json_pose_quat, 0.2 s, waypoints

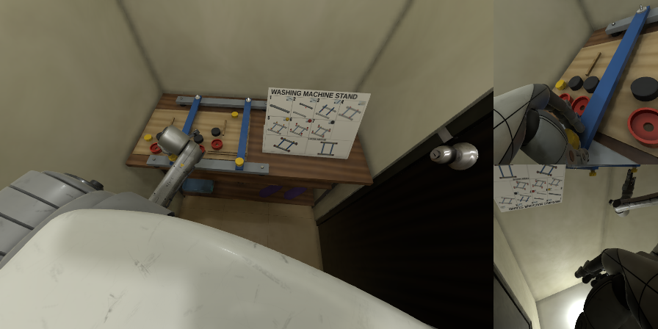R 80 -291 192, 44 -35 82, 52 85 9, 104, tips 9 -10 133, 25 112 135, 7 113 135, -11 113 131. L 412 481 81, 0 1 -100, -31 -95 -1, 29, tips 15 -32 134, 25 -71 136, 8 -83 135, -11 -43 71. Base. Camera 115 26 718, 49 20 -85, 38 -93 0
{"right": {"position": [0.080, -0.291, 0.192], "rotation": [0.923, 0.119, 0.272, -0.244], "gripper": 0.104, "thumb": [0.009, -0.010, 0.133], "index": [0.025, 0.112, 0.135], "middle": [0.007, 0.113, 0.135], "ring": [-0.011, 0.113, 0.131]}, "left": {"position": [0.412, 0.481, 0.081], "rotation": [0.004, -0.987, 0.159, -0.002], "gripper": 0.029, "thumb": [0.015, -0.032, 0.134], "index": [0.025, -0.071, 0.136], "middle": [0.008, -0.083, 0.135], "ring": [-0.011, -0.043, 0.071]}, "base": [0.000, 0.000, 0.000]}

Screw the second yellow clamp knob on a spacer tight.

{"left": {"position": [0.410, 0.481, 0.080], "rotation": [0.003, -0.973, 0.232, 0.001], "gripper": 0.004, "thumb": [0.018, -0.054, 0.126], "index": [0.024, -0.062, 0.132], "middle": [0.006, -0.070, 0.132], "ring": [-0.011, -0.044, 0.069]}}
